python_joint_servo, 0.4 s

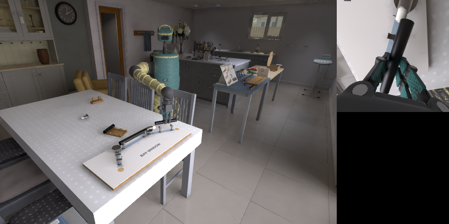R joints 98 13 70 52 108 80 110, 982 -40 842, 0 1 -100, -96 -29 0, 27. Torso joints 537. Base. Camera 2261 -152 1483, -91 9 -40, 8 100 2
arm.servo_j([1.707, 0.218, 1.220, 0.916, 1.883, 1.399, 1.923])
arm.gripper.move(0.027)
torso.move(0.537)
base.move(0.000, 0.000, 0.000)

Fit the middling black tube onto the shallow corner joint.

arm.servo_j([1.692, 0.189, 1.218, 0.860, 1.880, 1.394, 1.908])
arm.gripper.move(0.000)
